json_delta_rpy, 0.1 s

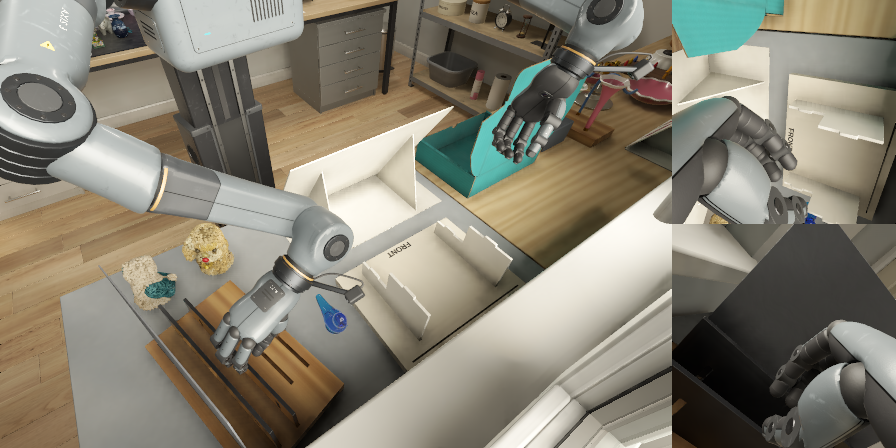R 499 -294 128, -9 -38 -92, 12 -92 37, 18, tips 17 30 124, 25 64 125, 6 64 125, -14 64 121. L 590 249 299, 28 -77 -57, 63 -29 72, 24, tips 17 -26 123, 25 -67 125, 6 -67 125, -14 -67 121. Base. Camera 755 -336 665, -51 45 -73, 66 75 0

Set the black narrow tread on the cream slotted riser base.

{"right": {"position": {"x": 1.0, "y": -0.6, "z": -9.9}, "rotation": {"roll": -0.3, "pitch": -0.2, "yaw": 0.0}, "grip": 0.19}, "left": {"grip": 0.26}}
